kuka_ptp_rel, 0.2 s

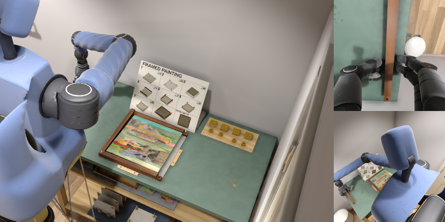R joints 78 -10 -111 61 -68 -1 74, 748 269 36, -1 0 -100, 0 100 0, 38, tips 0 -31 177, 15 29 178, -15 29 178. Torso joints 927. Base. Camera -646 -862 1571, 66 28 -70, 43 -90 5

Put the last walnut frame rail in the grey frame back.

PTP_REL {A1 -0.33, A2 -0.15, A3 -0.17, A4 -0.55, A5 0.22, A6 -0.05, A7 -0.33}
GRIP(38.6)
